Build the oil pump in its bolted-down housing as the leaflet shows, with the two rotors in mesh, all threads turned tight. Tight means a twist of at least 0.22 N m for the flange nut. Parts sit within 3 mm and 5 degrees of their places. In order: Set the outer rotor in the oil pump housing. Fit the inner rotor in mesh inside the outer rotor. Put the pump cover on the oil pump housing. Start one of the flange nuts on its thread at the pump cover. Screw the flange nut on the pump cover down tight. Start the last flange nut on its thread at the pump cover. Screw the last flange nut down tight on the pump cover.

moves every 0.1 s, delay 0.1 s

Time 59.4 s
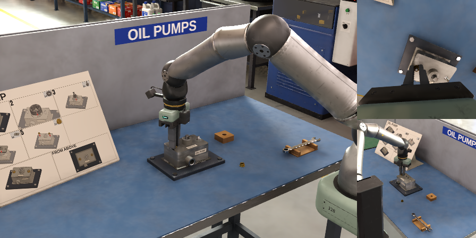C523 R498663585500600500550500587012e551563524

R500511500500509499500
R500511499500505499500
hold
hold
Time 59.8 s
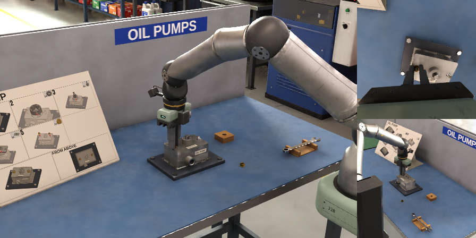C523 R498663585499600500560500580013e550563523

R501505499499500499511
R501501499
R501500500
hold
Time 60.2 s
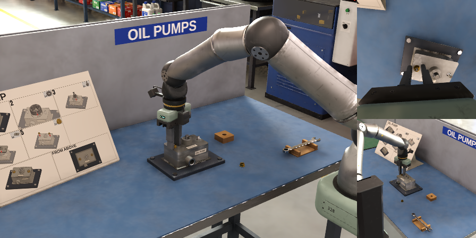C523 R498663584500600500560500580024e550563523

hold
hold
hold
hold
R500490500
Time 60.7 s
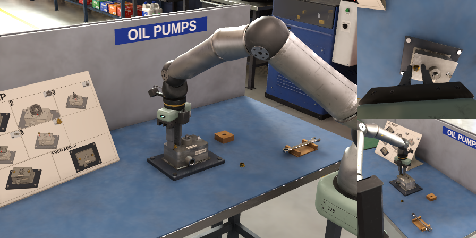C523 R498663585500600500560500580024e550563523

R501480500500496500500
R509479500500480500500
R517484500500463500500
R526489501500455500500
